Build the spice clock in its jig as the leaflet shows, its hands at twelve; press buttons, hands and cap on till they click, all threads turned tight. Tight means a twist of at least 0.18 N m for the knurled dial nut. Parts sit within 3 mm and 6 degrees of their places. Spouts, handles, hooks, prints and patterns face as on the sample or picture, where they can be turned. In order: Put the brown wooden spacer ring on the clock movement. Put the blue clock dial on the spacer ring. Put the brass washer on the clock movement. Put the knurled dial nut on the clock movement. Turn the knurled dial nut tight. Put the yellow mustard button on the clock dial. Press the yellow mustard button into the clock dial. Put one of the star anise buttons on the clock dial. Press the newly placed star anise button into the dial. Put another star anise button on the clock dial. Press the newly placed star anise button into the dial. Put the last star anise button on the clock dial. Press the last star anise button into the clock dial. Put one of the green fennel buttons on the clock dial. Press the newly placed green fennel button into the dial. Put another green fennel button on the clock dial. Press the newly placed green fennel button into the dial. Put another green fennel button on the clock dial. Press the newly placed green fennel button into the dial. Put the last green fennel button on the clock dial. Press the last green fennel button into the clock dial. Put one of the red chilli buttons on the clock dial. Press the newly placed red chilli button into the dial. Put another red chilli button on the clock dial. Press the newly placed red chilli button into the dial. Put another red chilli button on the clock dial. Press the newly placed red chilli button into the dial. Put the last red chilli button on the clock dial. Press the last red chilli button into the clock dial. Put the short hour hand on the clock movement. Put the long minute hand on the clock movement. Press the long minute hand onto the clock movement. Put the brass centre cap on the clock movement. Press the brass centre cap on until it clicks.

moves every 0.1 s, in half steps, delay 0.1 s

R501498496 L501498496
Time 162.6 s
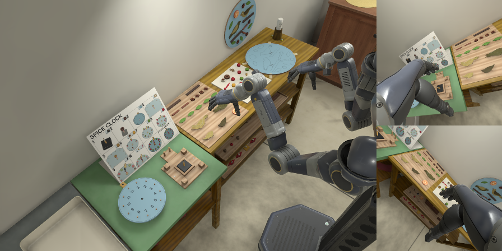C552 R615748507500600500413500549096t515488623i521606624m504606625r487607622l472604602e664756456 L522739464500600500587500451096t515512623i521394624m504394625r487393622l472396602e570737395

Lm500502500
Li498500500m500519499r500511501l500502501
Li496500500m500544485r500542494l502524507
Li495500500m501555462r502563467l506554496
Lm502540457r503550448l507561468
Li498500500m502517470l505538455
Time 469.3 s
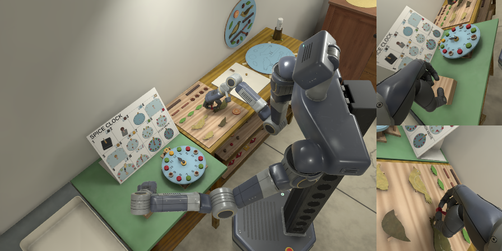C552 R509812528500600500400500508003t517534606i518558608m506545563r490542556l478541551e588793484 L442785384500600500505500400009t517470606i518436608m507456574r490460566l479461560e512756364

R458490404500470500500
R457488403499470501500
R457488403499470501500
R457488403500470500500e485496543
R458490404500470500500
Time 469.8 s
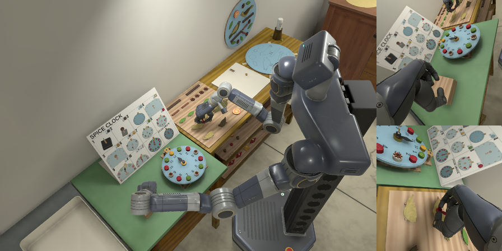C552 R496809501500600501402500479003t517534606i518558608m506545563r490542556l478541551e586793486 L442785384500600500505500400009t517470606i518436608m507456574r490460566l479461560e512756364

R458490407499472501500
R457488403499470501500
R457486403499470501500
R458488404499470501500
R458488404499470501500
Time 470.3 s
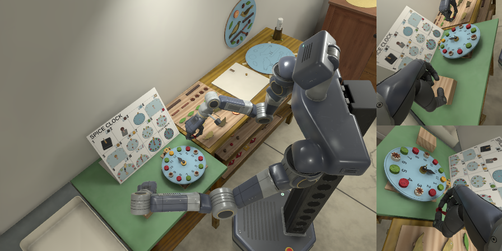C552 R484806474500600501412500452003t517534606i518558608m506545563r490542556l478541551e575790499 L442785384500600500505500400009t517470606i518436608m507456574r490460566l479461560e512756364

R457488403499472501500
R457488405500476500500e414462516
R460490411499482501500e420462505
R466494428499488501500
R477500449499492501500
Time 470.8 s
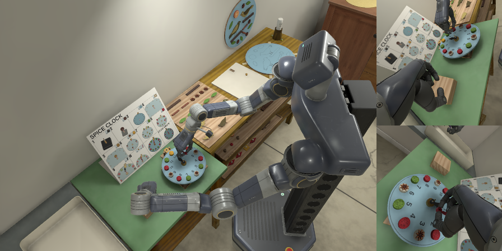C552 R472804449500600501425501434003t517534606i518558608m506545563r490542556l478541551e553781505 L442786384500600500505500400009t517470606i518436608m507456574r490460566l479461560e512756364

R489500474499496501500
hold
hold
hold
hold
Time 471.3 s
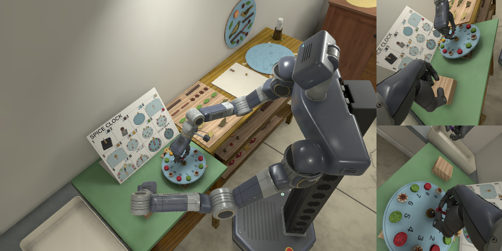C552 R470804443500600501427500432003t517534606i518558608m506545563r490542556l478541551e548778503 L442785384500600500505500400009t517470606i518436608m507456574r490460566l479461560e512756364

hold
R501500501
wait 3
R504504501499510499500
R504510501497520500500
R504512501499516501500
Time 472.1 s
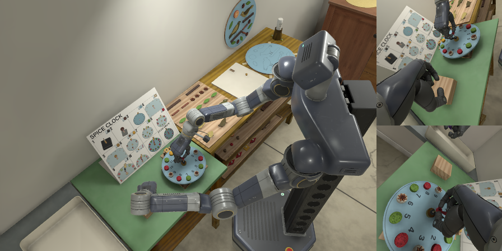C552 R470805444500600500423500436003t517534606i518558608m506545563r490542556l478541551e549779503 L442785384500600500505500400009t517470606i518436608m507456574r490460566l479461560e512756363

R504510501
R503510500t500504499i501493496r499501500
R503514500
R501512501
R501508501
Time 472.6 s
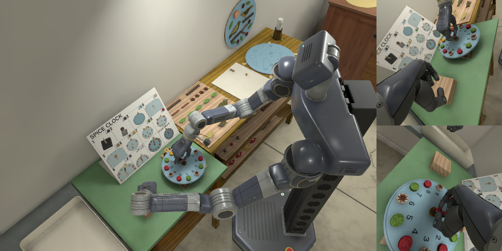C552 R470808444500600499420500439003t517534606i518558607m506545563r490543556l478541551e551781501 L442785384500600500505500400009t517470606i518436608m507456574r490460566l479461560e512756363

hold
hold
hold
R501498501500502500500t502511495i503488493m500500501r500500501l500500501
R501500501500504500500t503520488i505480486
Rt504526483i504476480
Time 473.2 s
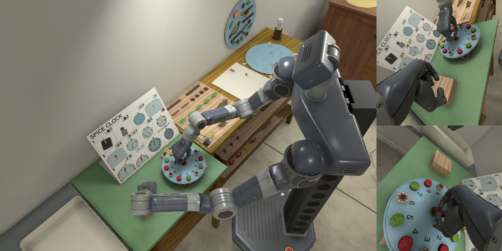C552 R470809444500600500420500440002t517534606i521558607m506545563r489543556l478541551e552781501 L442785384500600500505500400009t517470606i518436608m507456574r490460566l479461560e512756364

R503502500i500477481r500500499
Rt505527482i505475480m500500499
Rl500500499
hold
R503500500t504523486i506476481r500501499
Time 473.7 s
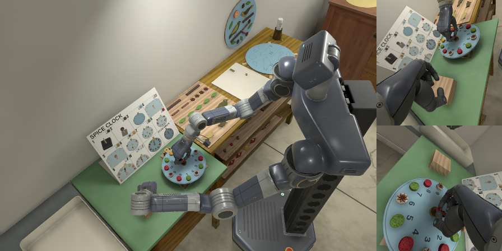C552 R470809444500600500419500441000t517536605i518558608m506545563r490543556l478541551e552782501 L442785384500600500505500400009t517470606i518436608m507456574r490460566l479461560e512756364

Rt504524485i506475480
R503500500500494500500t504523486i506476481
R503500500500486500500t503519490i505479485m500501499l501501500
R503500500500484500500t504521488i506477483
R503500500500484500500t504523486i506475480
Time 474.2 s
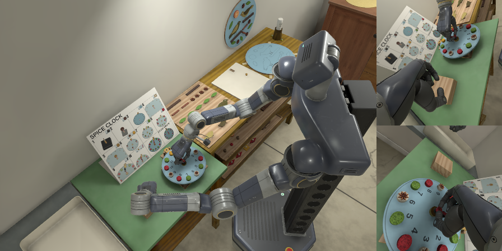C552 R470809444500600499424499436001t517536605i518557608m506545563r490543556l478542551e552781502 L442785384500600500505500400009t517470606i518436608m507456574r490460566l479461560e512756364

Rt504524485i506475479
hold
hold
R503508500
R503518500
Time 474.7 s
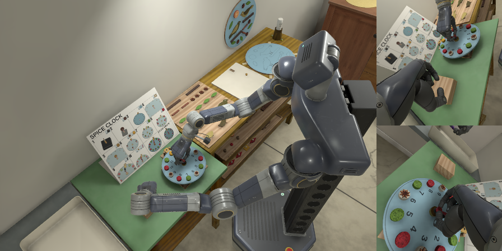C552 R470809444500600499427499432001t517536605i519557608m506546562r490543556l478542551e551780502 L442785384500600500505500400009t517470606i518436608m507456574r490460566l479461560e512756363

R503524500501498499500
R503530500
Rt505523488i505476484
Rt506524486i505477486
hold
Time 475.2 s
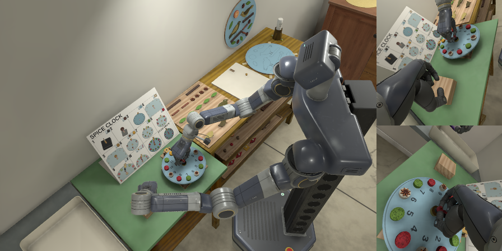C552 R470811444499600499428499431000t516536603i519556604m506546562r490543556l478542551e551781502 L443785384500600500505500400009t517470606i518436608m507456574r490460566l479461560e512756364

hold
R503508500
R503494500501502499500
R503494500501510499500
R504498501500516500500
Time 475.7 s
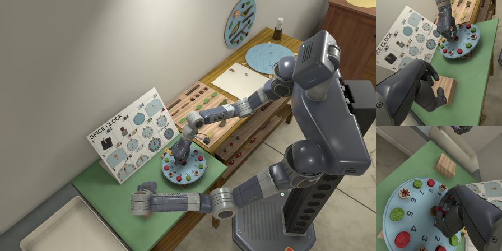C552 R470810444500600499427500432000t517536604i519557606m506546562r490543556l478542551e551780502 L442786384500600500505500400009t517470606i518436608m507456574r490460566l479461560e512756364

R506498500501520501500t505525483i506476482
R503500500501520501500
R503500500500512500500
hold
hold
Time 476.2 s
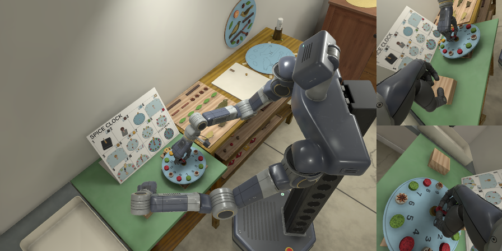C552 R470810444500600500418500443000t517536604i519557607m506546562r490543556l478542551e553782500 L442785384500600500505500400009t517470606i518436608m507456574r490460566l479461560e512756363

hold
R501500499500490500500
R501500499500480500500
R501500499500486500500t504524484i506475480
hold
hold
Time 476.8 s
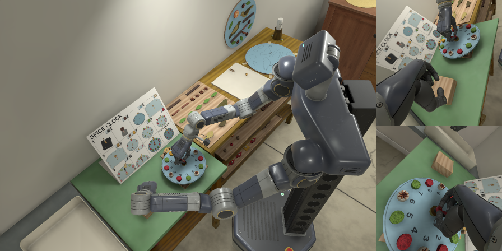C552 R470810444500600500423500436000t517536604i519557607m506546562r490543556l478542551e551781501 L442785384500600500505500400009t517470606i518436608m507456574r490460566l479461560e512756364

R503510500
R503518500
R503526500e504502504
R503532500501498499500t505524485i505476483
R506530500t506524486i505477486
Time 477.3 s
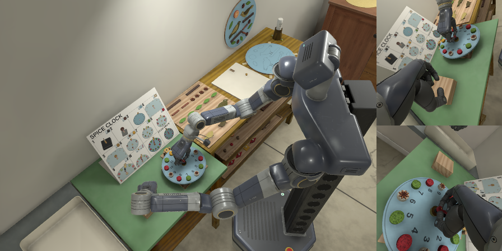C552 R470811444499600499423499436000t515537603i519556605m506546562r490543556l478542551e552781502 L443785384500600500505500400009t517470606i518436608m507456574r490460566l479461560e512756364

R506530500503500497500
hold
hold
R504510501
R504496501
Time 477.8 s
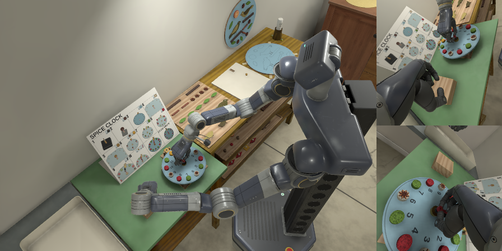C552 R470811444499600498424498436000t515537603i519557604m506546562r490543556l478542551e552781502 L443785384500600500505500400009t517470606i518436608m507456574r490460566l479461560e512756364

R504494501501506499500
R504496501501514501500t507524484i506476483
R504498501501518501500
R503500500500518500500
R503500500t505521487i505478484
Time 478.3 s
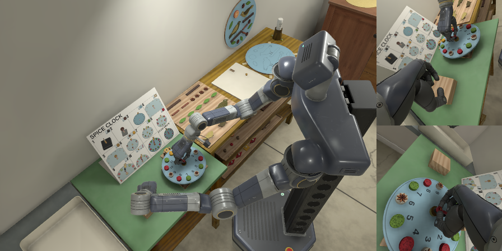C552 R470810444500600500417500444000t515537604i519557607m506546562r490543556l478542551e552782501 L442785384500600500505500400009t517470606i518436608m507456574r490460566l479461560e512756363

Rt505519488i505479485
Rt505522486i505477483
Rt506524484i506475481
Rt505524484i506475480
R503500500500492500500
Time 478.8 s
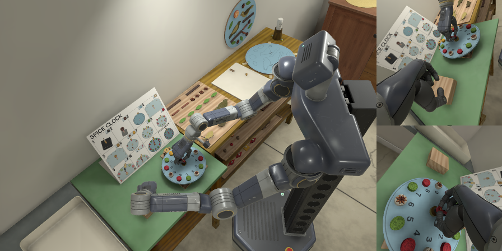C552 R470810444500600499416500446000t515537604i519557607m506546562r490543556l478542551e553782500 L442785384500600500505500400009t517470606i518436608m507456574r490460566l479461560e512756363

R503500500500484500500
hold
Rt506520488i505478484
Rt505517491i504481487m500500499r500501498l500500499
Rt504513494i503485490m500500498
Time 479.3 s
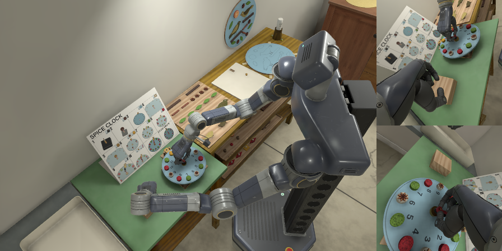C552 R470810444500600499420500440000t515536604i519557607m506546562r490543556l478542551e552782501 L442785384500600500505500400009t517470606i518436608m507456574r490460566l479461560e512756363

Rt503509496i502489494m500500499r500500499
Rt501504498i501496498m500500501r500500501l500500501
Rt500500499i500501500
Rt499499499i500501500r500500501
Rt500497500i500502499
